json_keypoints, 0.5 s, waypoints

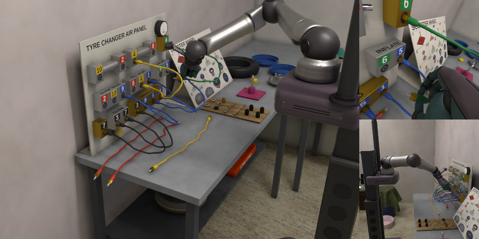R 618 -92 996, 38 1 -92, 25 -96 9, 1, tips 16 35 106, 19 57 107, 7 45 62, -10 43 56, -22 42 51. Base. Camera -173 1310 1616, 44 -78 -45, -87 -50 1
{"arm": {"points": [572.5, -93.5, 1106.5, 615.6, -81.5, 994.6, 620.9, -102.0, 996.5], "thumb": [15.8, 34.7, 105.7], "index": [18.8, 56.8, 107.4], "middle": [6.7, 45.1, 62.5], "ring": [-10.1, 43.2, 55.8], "little": [-21.9, 41.8, 51.2]}, "base": [0.0, 0.0, 0.000]}

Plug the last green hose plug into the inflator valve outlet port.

{"arm": {"points": [625.6, -88.0, 1090.8, 685.4, -96.1, 986.5, 685.4, -115.8, 990.0], "thumb": [17.7, 48.1, 98.2], "index": [20.9, 43.7, 98.9], "middle": [6.7, 45.2, 62.4], "ring": [-10.4, 42.6, 55.9], "little": [-21.4, 41.2, 51.6]}, "base": [0.0, 0.1, 0.000]}
